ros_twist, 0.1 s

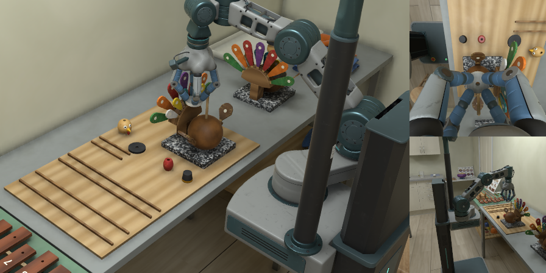R 441 -19 234, 1 0 -100, 71 -70 1, 28, tips 0 -23 155, 23 0 155, 0 23 155, -23 0 155. Base. Camera -515 1151 1114, 51 -66 -56, -76 -64 6

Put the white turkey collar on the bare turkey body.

twist: {linear: {x: 0.011, y: -0.186, z: 0.128}, angular: {x: 0.00, y: 0.00, z: 0.00}}
gripper: {position: 0.013}
thumb: {thumb_x: 0.000, thumb_y: 0.000, thumb_z: 0.000}
index: {index_x: 0.000, index_y: 0.000, index_z: 0.000}
middle: {middle_x: 0.000, middle_y: 0.000, middle_z: 0.000}
ring: {ring_x: 0.000, ring_y: 0.000, ring_z: 0.000}
cmd_vel: {linear: {x: 0.000, y: 0.000}, angular: {z: 0.00}}
